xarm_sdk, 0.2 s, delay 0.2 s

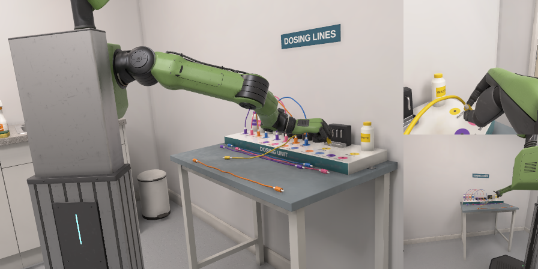R 322 -758 917, 33 -63 -70, -51 -75 43, 2, tips 14 35 124, 16 58 125, 7 45 63, -10 43 56. Base. Camera -971 -512 1220, 97 17 -19, 15 -98 -9
arm.set_servo_cartesian([322.2, -758.0, 917.1, 148.7, -34.7, -15.4])
arm.set_gripper_position(14)
arm.move_thumb(13.6, 35.0, 124.0)
arm.move_index(16.3, 58.1, 125.0)
arm.move_middle(6.8, 45.1, 62.7)
arm.move_ring(-10.1, 42.8, 55.5)
base.move(0.0, 0.0, 0.0)

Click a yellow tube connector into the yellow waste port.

arm.set_servo_cartesian([328.8, -838.1, 910.6, 170.0, -53.0, -40.0])
arm.set_gripper_position(0)
arm.move_thumb(17.2, 51.7, 118.1)
arm.move_index(18.5, 43.4, 119.6)
arm.move_middle(6.8, 45.1, 62.6)
arm.move_ring(-10.1, 42.7, 56.0)
base.move(-0.2, 0.0, 0.0)
